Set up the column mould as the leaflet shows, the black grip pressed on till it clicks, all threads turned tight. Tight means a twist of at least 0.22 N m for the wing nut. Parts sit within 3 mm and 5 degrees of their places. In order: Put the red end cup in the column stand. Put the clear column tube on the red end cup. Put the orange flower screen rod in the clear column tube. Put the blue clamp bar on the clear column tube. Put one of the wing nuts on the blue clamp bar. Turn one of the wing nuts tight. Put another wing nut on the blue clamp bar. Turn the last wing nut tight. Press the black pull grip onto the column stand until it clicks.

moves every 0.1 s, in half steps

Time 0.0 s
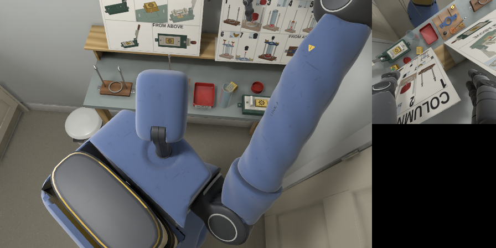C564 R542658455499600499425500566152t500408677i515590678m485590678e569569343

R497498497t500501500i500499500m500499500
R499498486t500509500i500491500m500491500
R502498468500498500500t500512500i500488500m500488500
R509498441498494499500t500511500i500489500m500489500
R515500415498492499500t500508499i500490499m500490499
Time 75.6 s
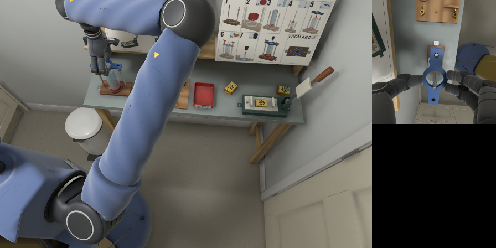C564 R414711427496600502490501400046t500465659i515534661m485534661e499593357

R498510499
R498510499
R498508499
R496508499
R496508499
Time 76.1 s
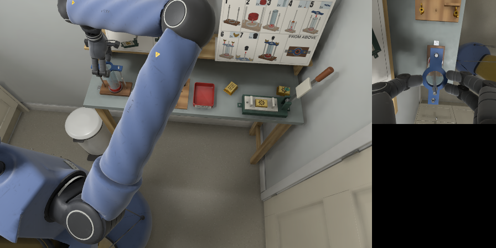C564 R413714427496600502490501400046t500465659i515534661m485534661e499595359

R498508499
R498508499
R498510499
R496508499
hold
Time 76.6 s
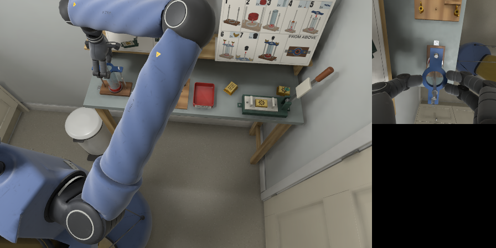C564 R414716427496600502490501400046t500465659i515534660m485534661e500596360

R497498500
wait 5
Rt500508497i500494498m500494498
Rt500499500i500499500m500499500
Rt500498502i500502501m500502500
Rt500498503i500503503m500503502
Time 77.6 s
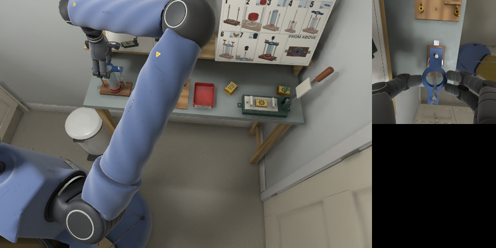C564 R414716427496600502490501400046t500464659i515533660m485534661e500596360

hold
Rt500501500
R497490497t500501499
R497476497
R501464498i500500501m500501502
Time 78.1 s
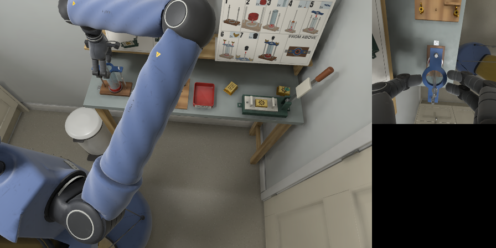C564 R414715427496600502490501400050t500464661i515537663m485536663e500595359

R510454498t500499501
R523452498t500498501m500500501
R534456496498500499500t500498501
R537466496
R531472497e514488473
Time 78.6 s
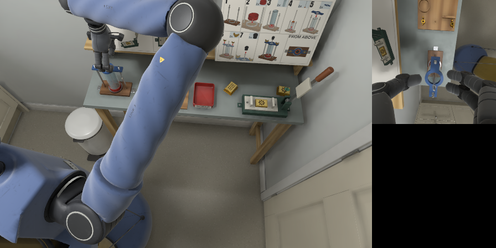C564 R421703426496600501490501400052t500462662i515537664m485537664e503590351

R517482498e507490482
R504492498
hold
hold
Rt500497503i500503502m500502502
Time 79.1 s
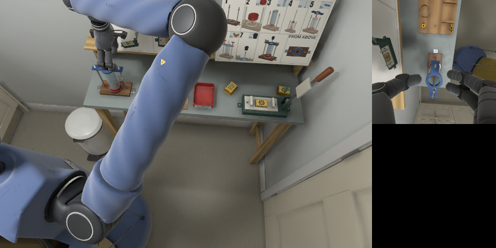C564 R423701426496600501490501400052t500462662i515537664m485537664e504589349

Rt500486510i500514510m500514510
Rt500468516i500533515m500533515
Rt500459513i500545512m500545512
Rt500463505i500539504m500538504
Rt500477499
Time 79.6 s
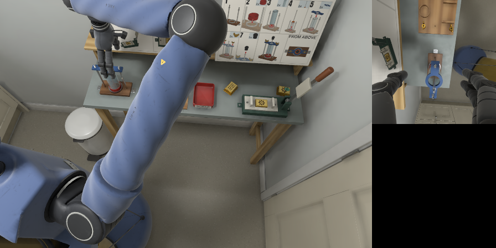C564 R424701426496600501490501400140t500419679i515583679m485583680e504589349

Rt500489498
hold
Rm500501500
R503500497500502500500t500508500i500491500m500492500
R511506493500504500500t500512500i500487500m500488500
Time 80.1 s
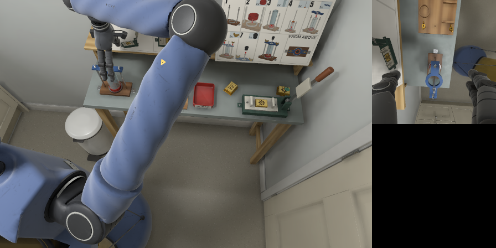C564 R424701426496600501490501400152t500409677i515591678m485590678e504589349

R519510490497506500500i500488500m500489500
R520512488497506500500t500508499i500489500m500490499
R520514488497506500500t500507500i500488500m500489500
R519516487497506500500t500506500i500488500m500489500
R516516487497506500500t500507500i500488500m500488500
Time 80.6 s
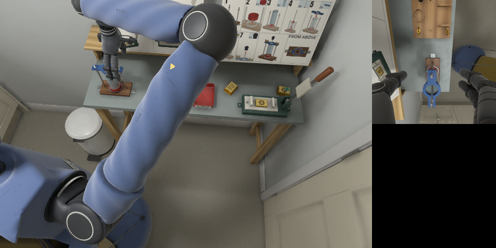C564 R430705423495600499484499401120t500426677i515568678m485569678e510592347

R516516487497506497500t500507500i500488500m500489500
R516516487497506497500t500507500i500488500m500489500
R516518487497506500500t500508500i500488500m500488500
R516520487497504500500t500509500i500488500m500488500
R516520487496504499500t500509500i500488500m500488500
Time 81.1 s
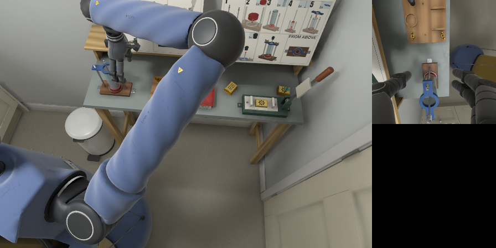C564 R434710420496600497479496402095t500435677i515552678m485554678e514595347

R512518489496504499500t500509500i500488500m500488500e510510500
R509516489497504500500t500509500i500488500m500488500e511510499
R509516489497504500500t500509500i500488500m500488500e514512499
R510520488497504500500t500511500i500494500m500488500
R510522488496506502500t500511500i500495500m500495500
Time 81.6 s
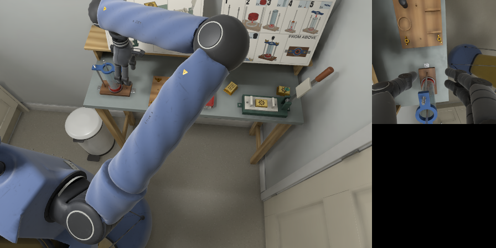C564 R438716417495600494475493403061t500451677i515534678m485535678e517598346

R511520486494506501500t500512500i500496500m500495500
R511520486496504499500t500513500m500498500
R511520486497504500500t500503499i500497499m500496499
R511520486497506500500t500512496i500490497m500490497
R513520487497506500500t500504499i500498500m500498500
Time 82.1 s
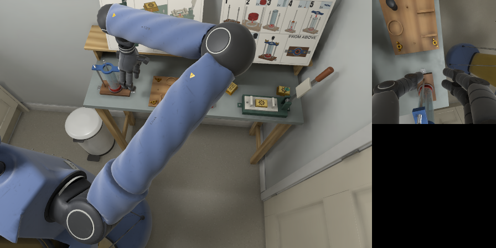C564 R442722413494599491471489405043t500464677i515530678m485529678e521603346

R511522486497504500500t500512498i500494499m500494499
R511522486496504502500t500499502i500505502m500505502
R511520486494504501500i500504501
R511520486496506499500m500505501e511512499
R511520486497506500500e513512497
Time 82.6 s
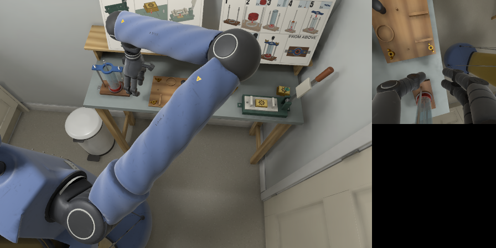C564 R446728410493599487467485407036t500469677i515529678m485528678e525607346

R511520486497504500500
R511520486497504500500
R511520486497506500500
R513520487497506500500
R511520486497504500500
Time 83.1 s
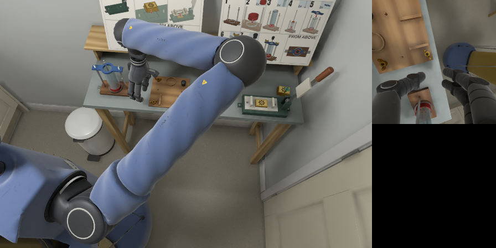C564 R450735406491598485462483409038t500469677i515530678m485530678e529611345

R511520486496504502500
R511520486496506502500
R511520486497506500500
R509516489497504500500
R506510492
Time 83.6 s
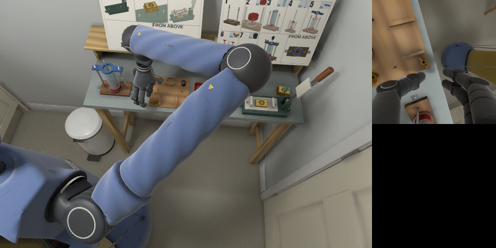C564 R454740402489598482458479412038t500469677i515530678m485530678e534616344

R501504496
hold
hold
R498498499
hold
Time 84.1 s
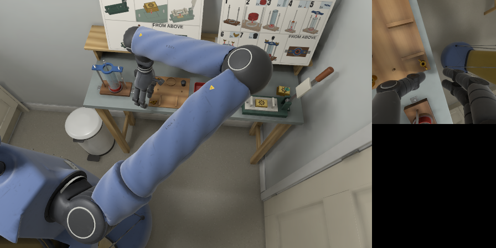C564 R454741402489598482458479412038t500469677i515530678m485530678e534616344

hold
R497498500
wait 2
R497512497500502500500
R497526497498504499500e502514510
R497528495
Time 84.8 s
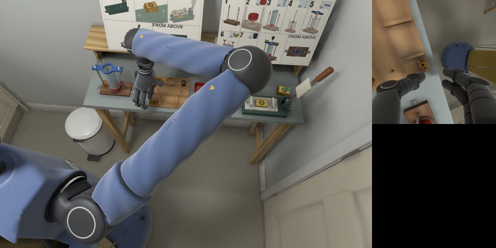C564 R454744402489598481457478412038t500469677i515530678m485530678e534618345

R496520492
R497508485
R498500480
R499498479
R501498480
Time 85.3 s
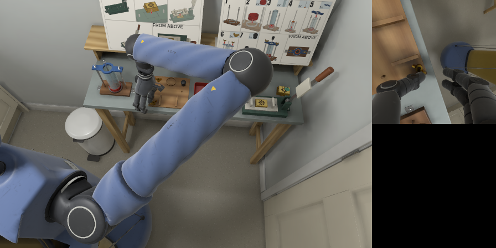C564 R454747398489598481456478413038t500469677i515530678m485530678e536619344

R505496484
R507494485
R505484491
R500472497
R501470506504500498500
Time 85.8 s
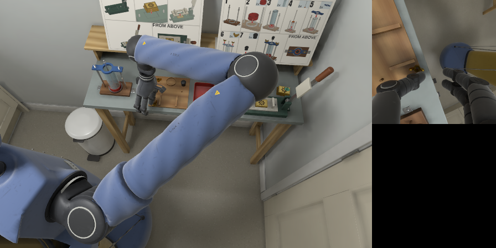C564 R456745395489598481456479413038t500469677i515530678m485530678e538618340

R504478514509500495500e497482487
R513488526518500491500e496482489
R516496534522498489500
R516500528519498490500
R512500520515500491500
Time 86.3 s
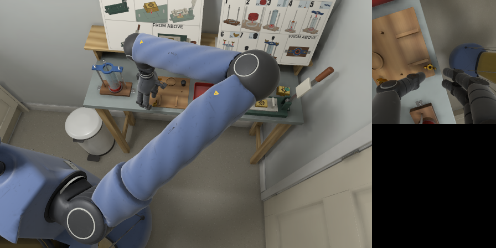C564 R460742402496600495456494410038t500469677i515530678m485530678e537614338

R504498511509500495500
R500498503
R499498502503500500500
hold
hold
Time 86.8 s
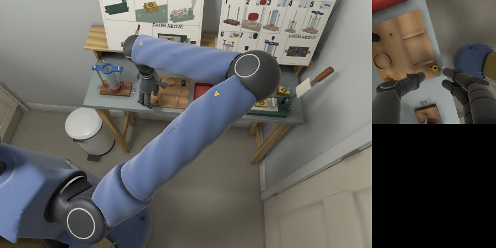C564 R461742404498600500456499410038t500469677i515530678m485530678e537614337

hold
R497496497498514499500
R498494499496528499500
R498492499494546501500e502504501
R498492499494560501500e503506500
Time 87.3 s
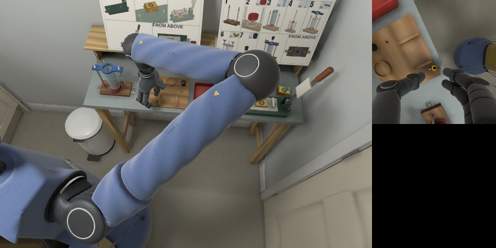C564 R461742404498600498443498418038t500469677i515530678m485530678e537614338

R498492496494566501500e508512499
R498494496493570502500e513518497
R500494497493570502500
R498496499495570503500
R497494497495570503500e524526486
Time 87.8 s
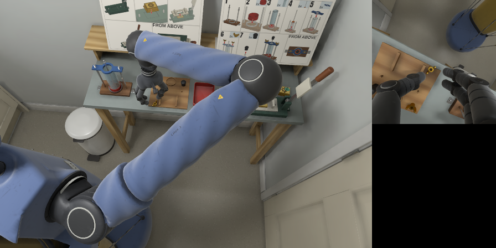C564 R461740403494600494404493475038t500469677i515530678m485530678e540618337

R497496495493570505500
R497496495496572505500e529526477
R498496496498572506500
R498496496498570506500e532526470
R498496496498570506500
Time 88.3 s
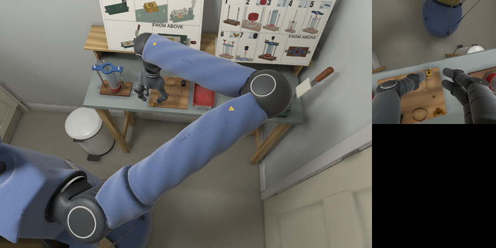C564 R461740402487599496407489534038t500469677i515530678m485530678e547624331

R498498496499570507500
R498500496499570507500e531530466
R500498497499570507500
R498498499502572507500e524522468
R498500496503572505500
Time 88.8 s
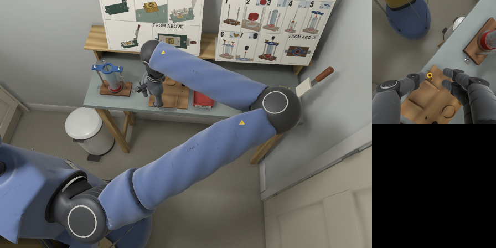C564 R461740402482598507455485588038t500469677i515530678m485530678e553630323

R498500496503568505500
R498502499503562505500e516518480
R500502500503558505500
R498502499503548503500
R498500499503538503500e502502494
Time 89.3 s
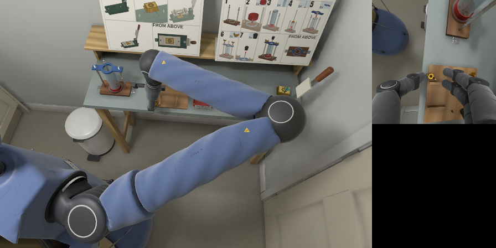C564 R461741402485597520509482598038t500469677i515530678m485530678e556634320

R498500499503528503500
R498498499502520501500
R497498500500510500500
R499498502501504498500
hold
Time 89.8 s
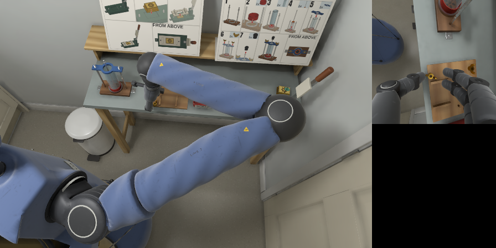C564 R462741402488597523526481595038t500469677i515530678m485530678e556633320

hold
hold
R495512496499502502500
R495524493
R497530495
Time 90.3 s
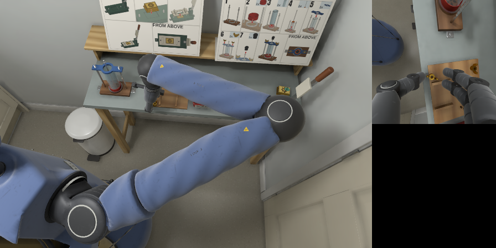C564 R462744402488597523527481595038t500469677i515530678m485530678e556635321

R497526497
R496516499
hold
hold
Rt500505500i500496500m500495500
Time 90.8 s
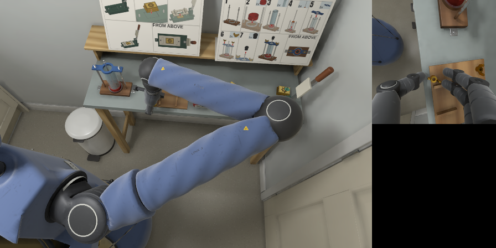C564 R461748401488597523527481595038t500469677i515530678m485530678e557638322

Ri500495500
Rt500505500i500495500m500495500
Rt500505500i500495500m500495500
Rt500502499i500499499m500498499
Rt500504498i500498499m500496498
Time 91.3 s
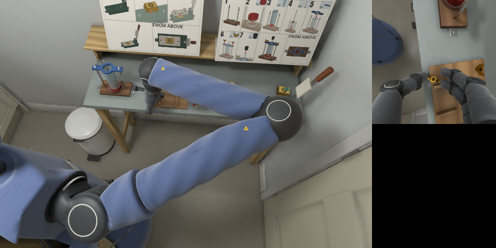C564 R461748401488597523527481595028t500474677i515523678m485526679e557638322

Rt500504498m500495498
Rt500505499i500498500
Rm500494499
hold
hold
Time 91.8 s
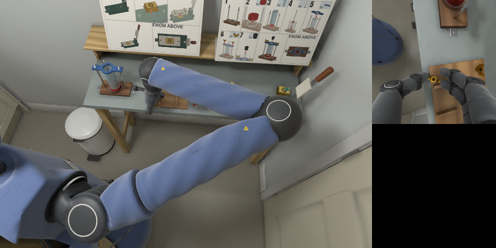C564 R461748401488597523527481595026t500475676i515522677m485526678e557638322

hold
R498482499
R497468500e497480487
R489460501
R477458502500496500500
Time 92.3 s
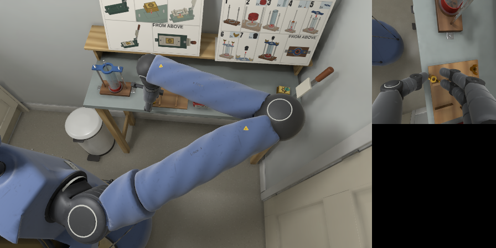C564 R460742402487597523526481595026t500475676i515522677m485526679e556633321

R458454504500490500500
R438450506500484500500
R421444508500480500500e461458538
R414440510500478500500e454452540
R413438509500478500500e454456540
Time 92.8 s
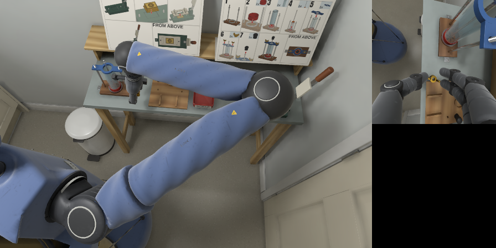C564 R442728404484597521510481598026t500475676i515522677m485526679e546622330

R414440507500478500500e457462537
R420442507500478500500e461464533
R427448505499480502500e465470528
R438456504499484502500e470476522
R449464502502488501500i500499500m500493498e476484517
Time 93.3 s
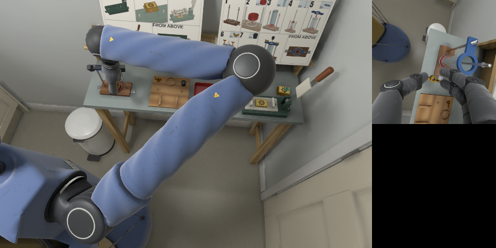C564 R423714405481597517493481598026t500475676i515522677m485526679e534611339

R460472501502490501500e484488510
R468478502500492500500
R466478504500492500500
R461472510499490502500
R450464521499488502500
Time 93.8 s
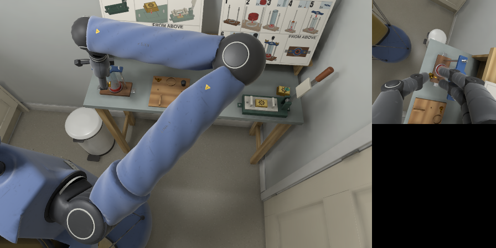C564 R413708407479597516484481597020t500478676i515521677m485521677e527607344

R441462535500486500500t500504499i500499500e456480532
R447470552501488498500e455482536
R463482552502494501500t500498501i500501501m500502501e468494530
R483492527e489502514
Re504506501
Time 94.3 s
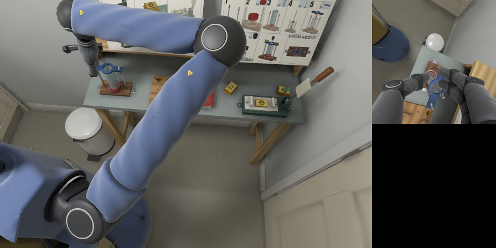C564 R404702417478597514478481596021t500478676i515521678m485521677e517603351

hold
hold
hold
hold
hold
